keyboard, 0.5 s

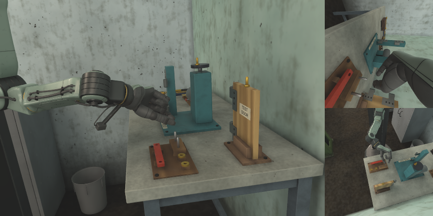R 4 242 719, 82 58 0, 5 -7 100, 6, tips 20 38 149, 21 74 150, 8 53 90, -13 48 80. Camera 339, -2 27 96, 100 8 0

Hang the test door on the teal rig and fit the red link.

> d9 f43 s6 e1 l1 x1
